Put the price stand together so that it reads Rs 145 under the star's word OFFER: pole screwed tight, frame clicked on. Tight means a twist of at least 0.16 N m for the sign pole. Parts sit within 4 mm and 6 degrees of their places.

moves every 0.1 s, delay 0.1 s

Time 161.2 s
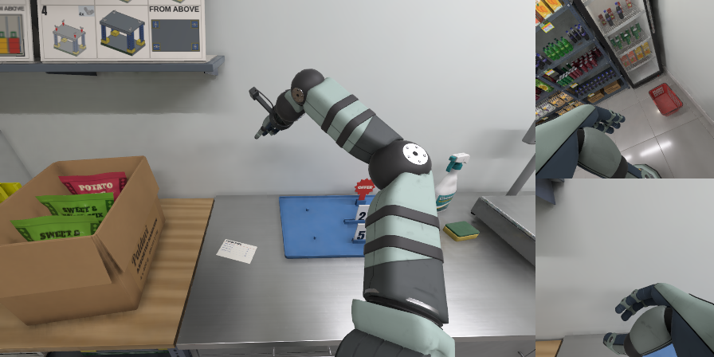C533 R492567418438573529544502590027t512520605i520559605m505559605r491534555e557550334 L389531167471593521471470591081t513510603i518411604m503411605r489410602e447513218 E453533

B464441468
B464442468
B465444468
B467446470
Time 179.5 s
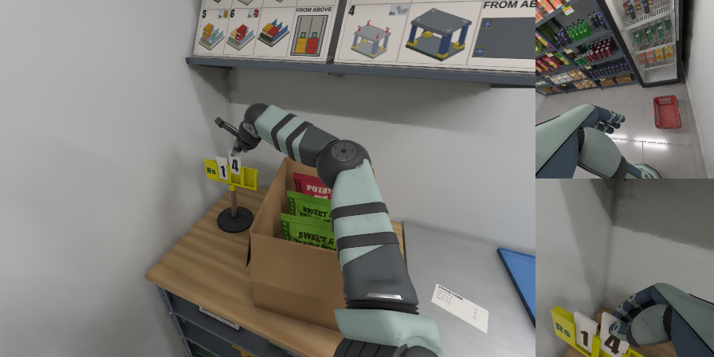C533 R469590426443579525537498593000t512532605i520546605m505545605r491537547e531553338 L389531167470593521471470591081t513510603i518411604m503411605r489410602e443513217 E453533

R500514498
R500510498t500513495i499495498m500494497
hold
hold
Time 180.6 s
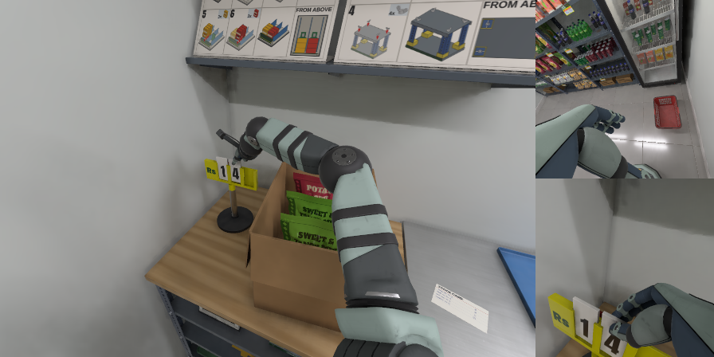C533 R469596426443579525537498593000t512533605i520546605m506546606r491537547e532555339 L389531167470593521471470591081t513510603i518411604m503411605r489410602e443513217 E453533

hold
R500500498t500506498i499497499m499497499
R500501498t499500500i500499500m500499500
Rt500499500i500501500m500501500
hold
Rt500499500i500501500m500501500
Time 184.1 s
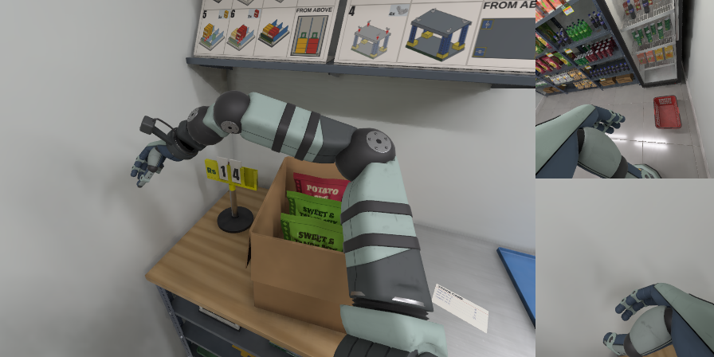C533 R428567355441571462446500584027t512520605i520559605m505559605r491534555e537545334 L389531167470593521471470591081t513510603i518411604m503411605r489410602e444513217 E453533

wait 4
R501500499
hold
hold
hold
B499499498
B496496492
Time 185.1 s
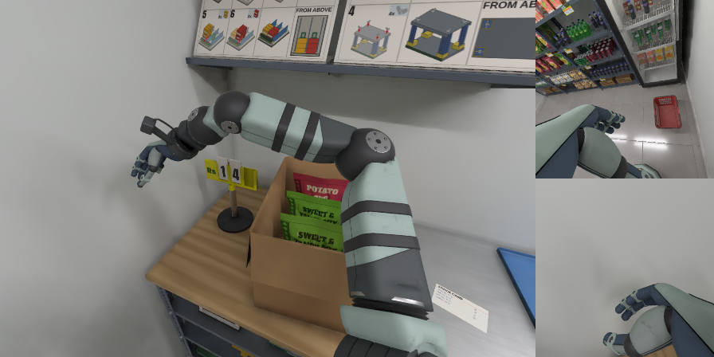C533 R428567355441571462446500584027t512520605i520559605m505559605r491534555e537545334 L389531167470593521471470591081t513510603i518411604m503411605r489410602e444513217 E453533

B492491482
B487485472
B482481463
B478477455
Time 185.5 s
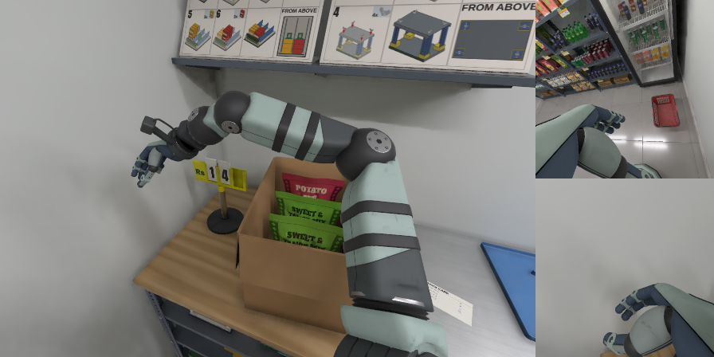C533 R429567355441571462446500584027t512520605i520559605m505559605r491534555e542545334 L389531167471593521471470591081t513510603i518411604m503411605r489410602e447513219 E453533

B474473447
B471469441
B468467434
B465465429
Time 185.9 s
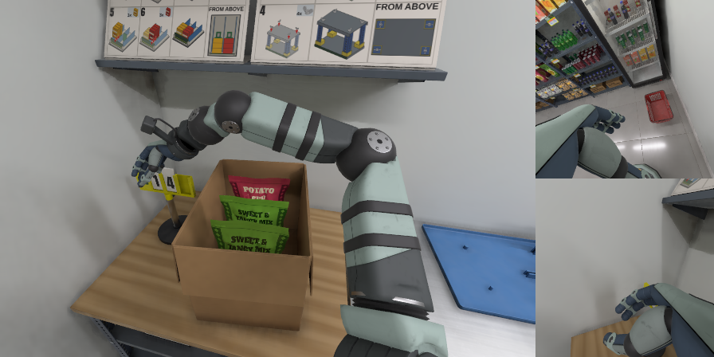C533 R428567355441571462446500584027t512520605i520559605m505559605r491534555e543545333 L389531167471593521471470591081t513510603i518411604m503411605r489410602e447513219 E453533

B462463424
B461461422
B460460420
B459459418
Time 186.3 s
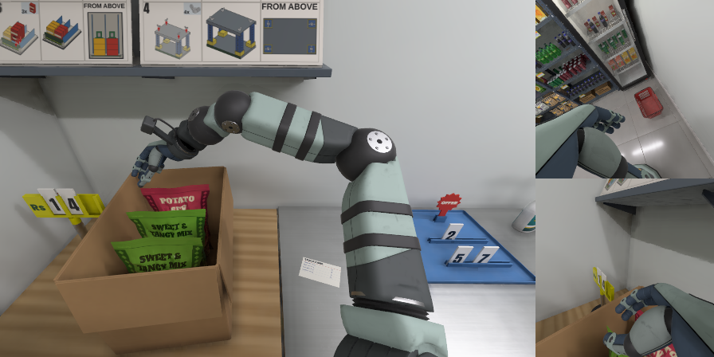C533 R428567355441571462446500584027t512520605i520559605m505559605r491534555e544545333 L389531167470593521471470591081t513510603i518411604m503411605r489410602e447513219 E453533

B459460419
B460461421
B461462423
B464464426
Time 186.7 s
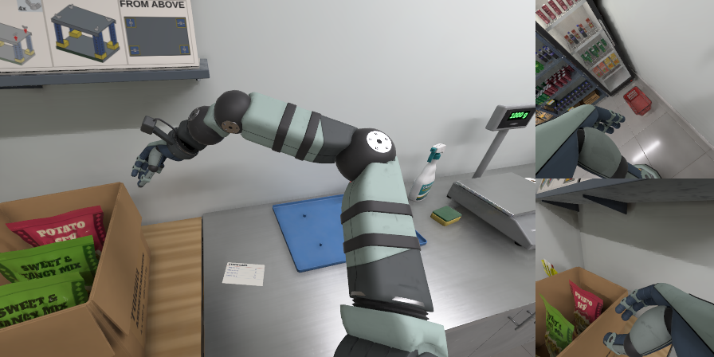C533 R428567355441571462446500584027t512520605i520559605m505559605r491534555e542545333 L389530167470593521471470591081t513510603i518411604m503411605r489410602e446513218 E453533

B466466431
R499499498 B469469437
B472471443
B477475451
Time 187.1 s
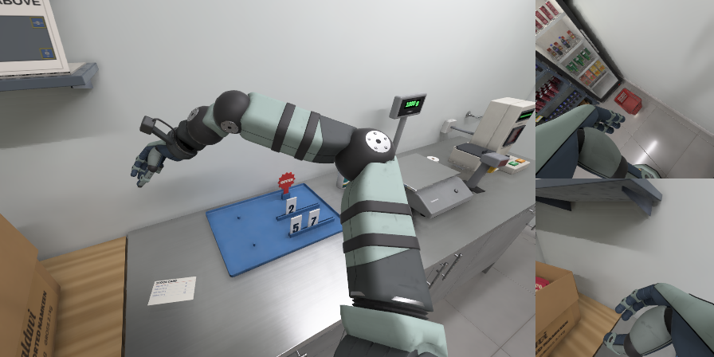C533 R428567355441571462446500584027t512520605i520559605m505559605r491534555e540545333 L389531167470593521471470591081t513510603i518411604m503411605r489410602e445513218 E453533

B481479459
B485484468
B489488477
B493493487
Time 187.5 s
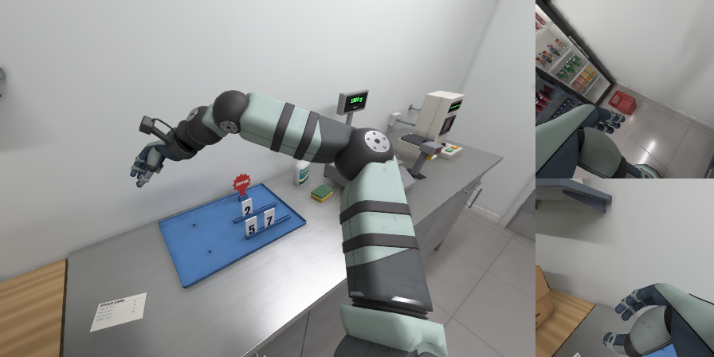C533 R427567355441571462446500584027t512520605i520559605m505559605r491534555e536545334 L388530167470593521471470591081t513510603i518411604m503411605r489410602e443513217 E453533

hold
hold
hold
hold
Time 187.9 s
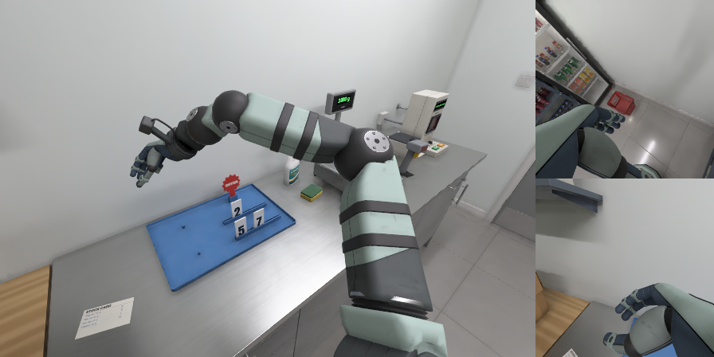C533 R428567355441571462446500584027t512520605i520559605m505559605r491534555e536545334 L388531167471593521471470591081t513510603i518411604m503411605r489410602e443513217 E453533

hold
hold
hold
hold
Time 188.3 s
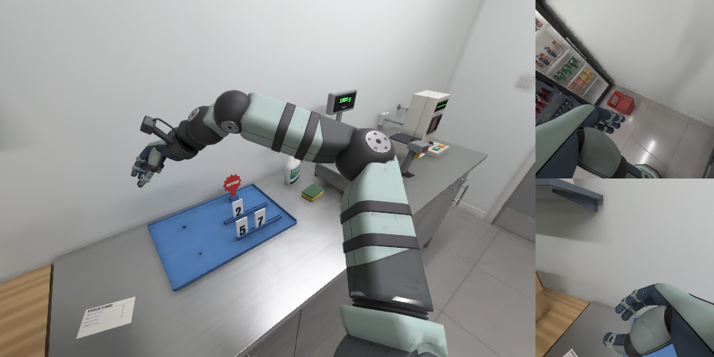C533 R428567355441571462446500584027t512520605i520559605m505559605r491534555e536545334 L389531167470593521471470591081t513510603i518411604m503411605r489410602e443513217 E453533

hold
hold
R505506503
R511513509501500499500
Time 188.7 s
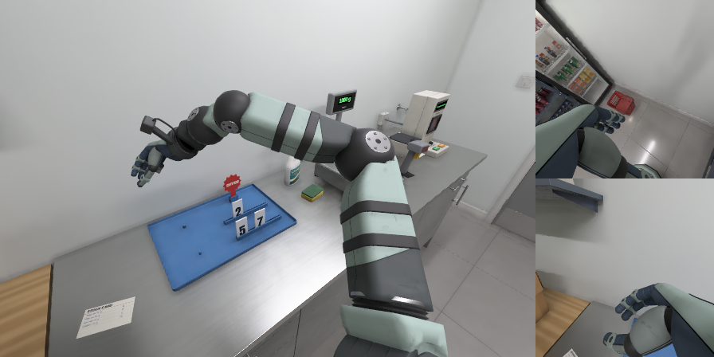C533 R428567356441571462446500584027t512520605i520559605m505559605r491534555e537545335 L389531167470593521471470591081t513510603i518411604m503411605r489410602e444513217 E453533

R518522517502499498500
R522529522502499497500
R525534525503499496500
R526536526503499495500
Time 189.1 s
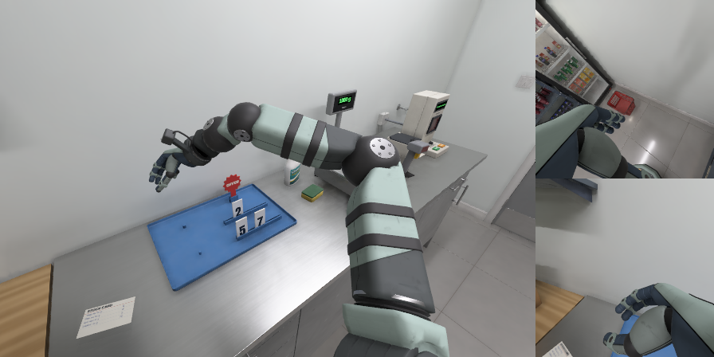C533 R436578364444574463445500584027t512520605i520559605m505559605r491534555e543551337 L389531167470593521471470591081t513510603i518411604m503411605r489410602e443513217 E453533

R527537527504499495500
R527536527504499494500
R527536527504499494500
R527536527504498494500
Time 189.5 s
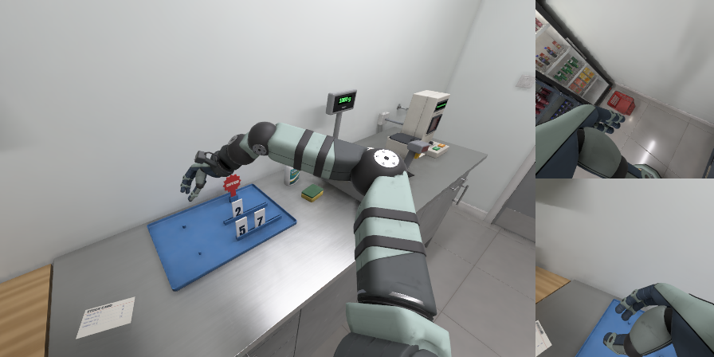C533 R447595376451581467444500583027t512520605i520559605m505559605r491534555e547557338 L389531167470593521471470591081t513510603i518411604m503411605r489410602e443513217 E453533

R527536527504498494500
R526536527504499494500
R526535528504499495500
R527535528504499495500
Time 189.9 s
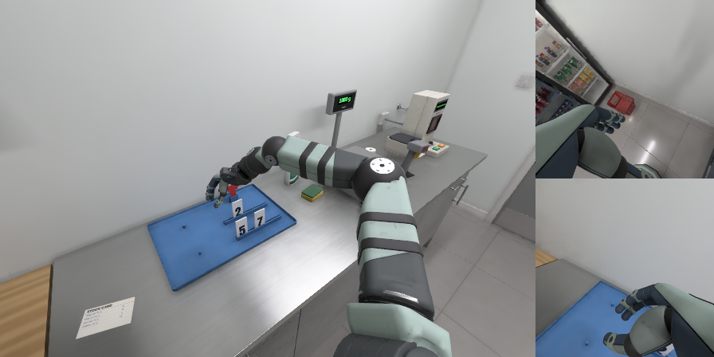C533 R459611389459586470442500581027t512520605i520559605m505559605r491534555e548562339 L389531167470593521471470591081t513510603i518411604m503411605r489410602e443513217 E453533

R527536527504499495500
R526535526504499496500
R521531521503500497500
R516526515502500498500
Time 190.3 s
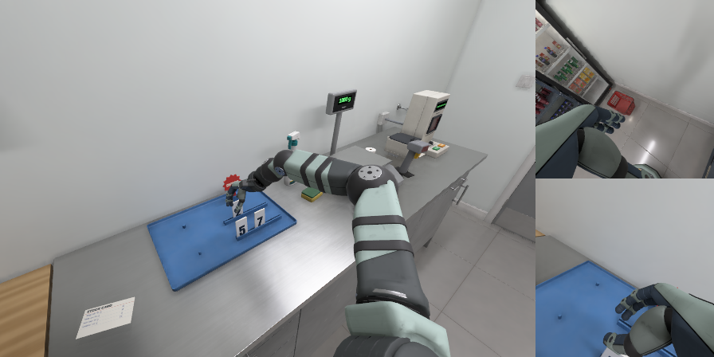C533 R471627402466590474440500580027t512520605i520559605m505559605r491534555e546567341 L389531167470593521471470591081t513510603i518411604m503411605r489410602e443513217 E453533

R508521508
R502516501501500499500
R499508498
hold
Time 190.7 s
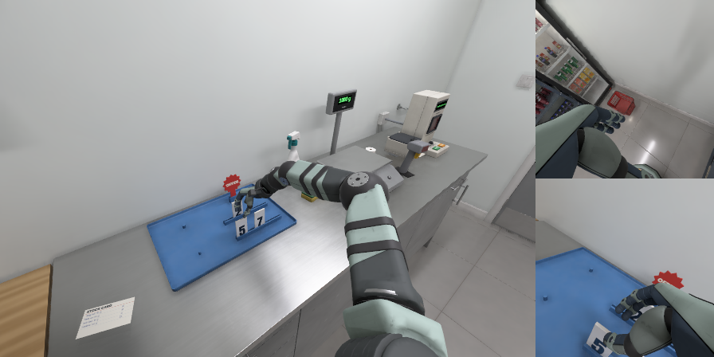C533 R474636405468591476440500580027t512520605i520559605m505559605r491534555e544571342 L389531167470593521471470591081t513510603i518411604m503411605r489410602e443513217 E453533

R500498498
hold
hold
hold
R500505498t500504500i500497500m500497500
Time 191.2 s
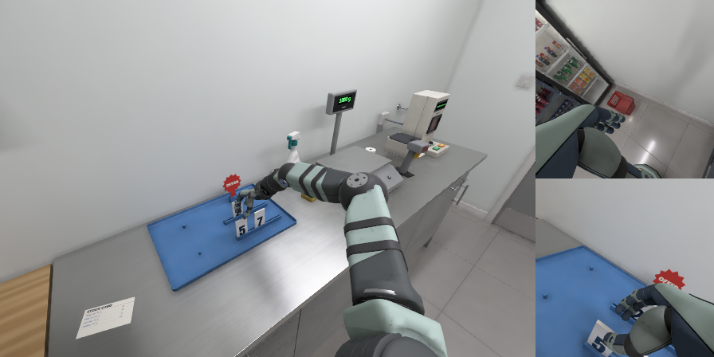C533 R474636405467591476440500580027t512520605i520559605m505559605r491534555e545571342 L389531167470593521471470591081t513510603i518411604m503411605r489410602e443513217 E453533

R500511498500501500500t500506500i500495500m500495500
R500513498500501501500
R499512498500501501500t500505500i500495500m500495500
R499512497t500505500i500495500m500495500
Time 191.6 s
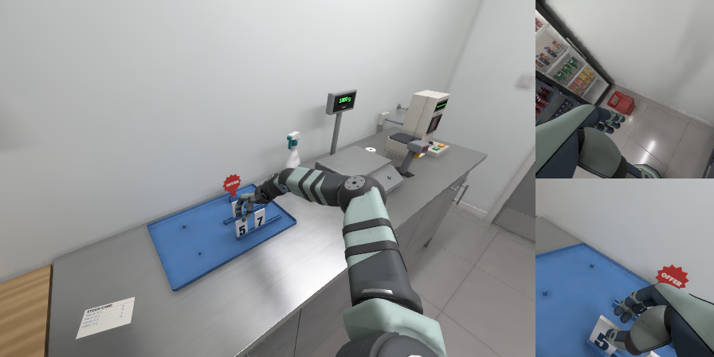C533 R473642405466591476441500581016t512526605i520554605m505554605r491534555e544573342 L389531167470593521471470591081t513510603i518411604m503411605r489410602e443513217 E453533

R499509497500501500500t500505500i500495500m500495500e500509501
R499505497t500505500i500495500m500495500e499507501
Rt500505500i500495500m500495500
Rt500505500i500495500m500495500
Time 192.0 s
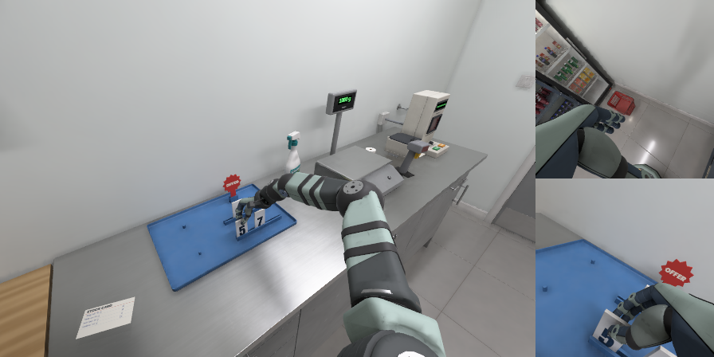C533 R473645404466591476442500581004t513531605i520548606m505548605r491534555e544575343 L389531167470593521471470591081t513510603i518411604m503411605r489410602e443513217 E453533

Rt500503500i500494500m500495500
Rt500504498i499498499m500499499
Rt501509496i499497498m500498498r500500499
Rt502514495i498495497m500496497r500500497
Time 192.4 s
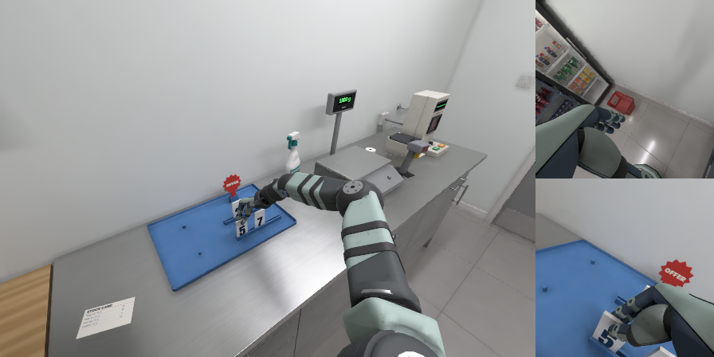C533 R473644405466591476442500582002t512531605i520545606m505546605r491534555e544575343 L389531167470593521471470591081t513510603i518411604m503411605r489410602e443513217 E453533

Ri499497497
hold
Ri499495496m499496498r500500498
Rt501511496r500500498
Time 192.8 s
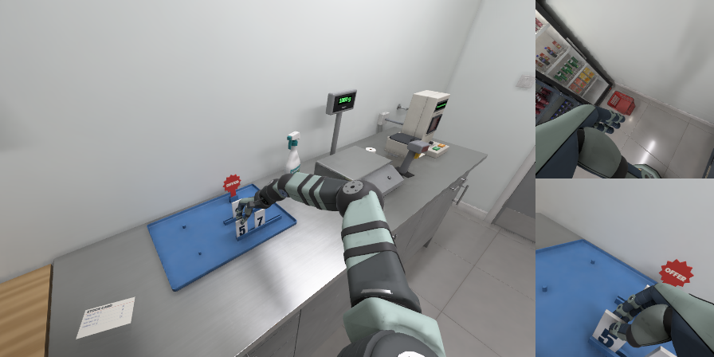C533 R473645404466591476442500582001t513533604i520547605m506547605r491534552e544575343 L389531167470593521471470591081t513510603i518411604m503411605r489410602e443513217 E453533

hold
Ri498494498r500500498
R500498498
hold
Rr500501498
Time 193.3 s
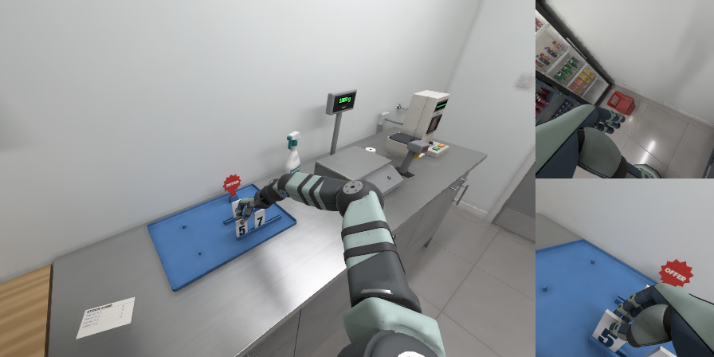C533 R473644404466591476442500582001t512533604i520547605m505547605r491534550e544575343 L389531167470593521471470591081t513510603i518411604m503411605r489410602e443513217 E453533

hold
hold
R500491499
R500482499r500501499
R500473498
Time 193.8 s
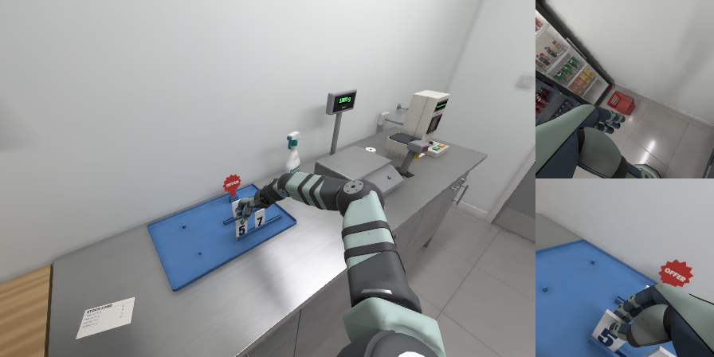C533 R473642405466591476442500582001t512533604i519547605m505547605r491535548e545574342 L389531167470593521471470591081t513510603i518411604m503411605r489410602e443513217 E453533

R500468497
R500468494500500501500
R499471488
R497470479499500502500
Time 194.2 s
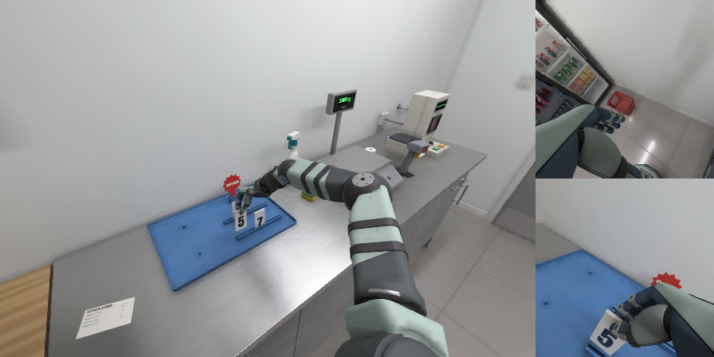C533 R473630403465591476442499582001t512533604i519547605m505547605r491536547e548568341 L389531167470593521471470591081t513510603i518411604m503411605r489410602e444513217 E453533

R495466471498500503500
R494462465497500503500
R494460462497500503500
R493459461497501504500
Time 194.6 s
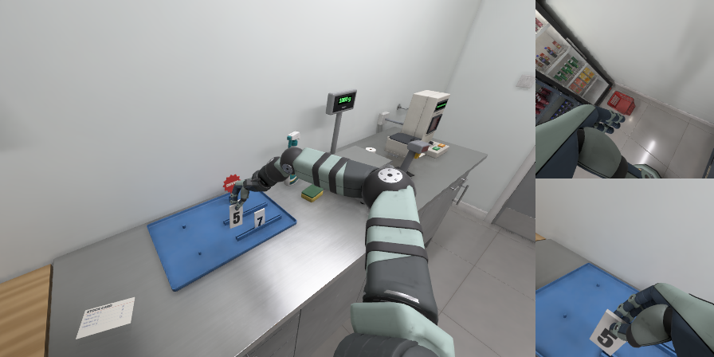C533 R471615391461588474443500582001t512533604i519547605m505547605r491536547e557565337 L389531167470593521471470591081t513510603i518411604m503411605r489410602e443513217 E453533

R492460462497501504500
R491460464497500504500
R490459464496500505500
R488458466496501505500
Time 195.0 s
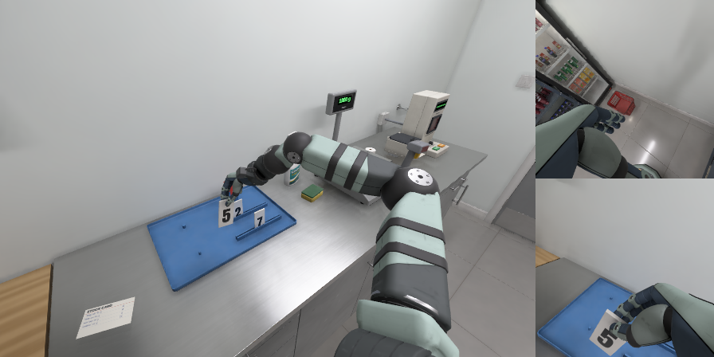C533 R467598375455584470444499583001t512533604i519547605m505547605r491536547e562562334 L389531167470593521471470591081t513510603i518411604m503411605r489410602e443513217 E453533

R486457469497501505500
R481457472497500505500
R478457474496500505500e485481499
R476457476497500505500e482479499
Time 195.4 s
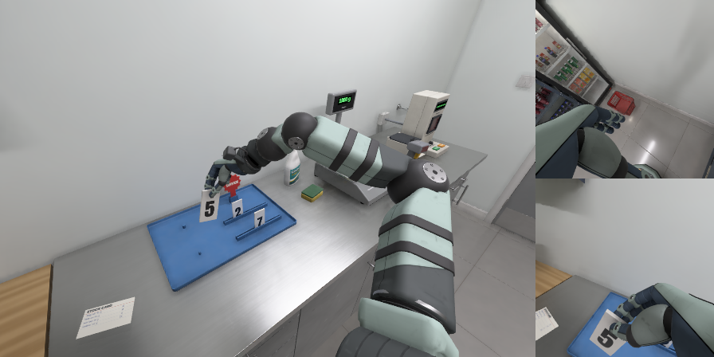C533 R459579362449579467445499583001t512533604i519547605m505547605r491536547e559555333 L389531167470593521471470591081t513510603i518411604m503411605r489410602e443514217 E453533

R475458476497501504500e481477497 L500500498
R474457475497501504500
R475458475497500504500
R476462477498500504500
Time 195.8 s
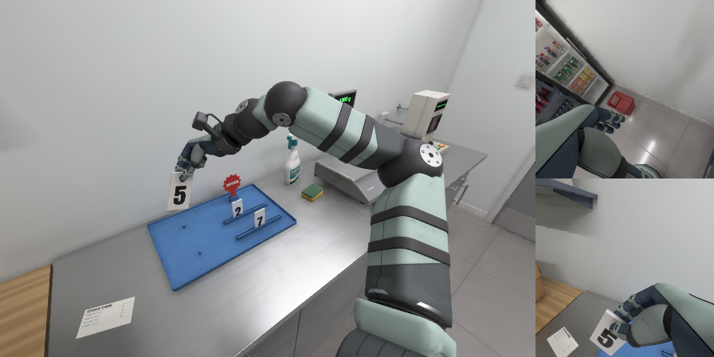C533 R448561352444574463445500584001t512533604i519547605m505547605r491536547e551544331 L389531167470593521471470591081t513510603i518411604m503411605r489410602e443513217 E453533

R479467480498501503500
R484475485499501502500
R490483490
R496492495500500501500
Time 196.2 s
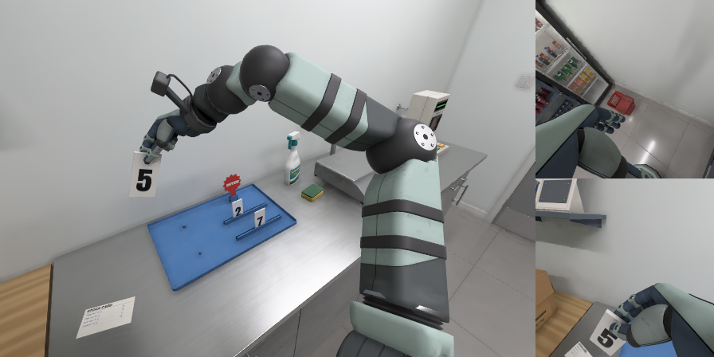C533 R441549345441571462446500584001t512533604i519547605m505547605r491536547e546538328 L389531167470593521471470591081t513510603i518411604m503411605r489410602e443513217 E453533

hold
hold
hold
hold
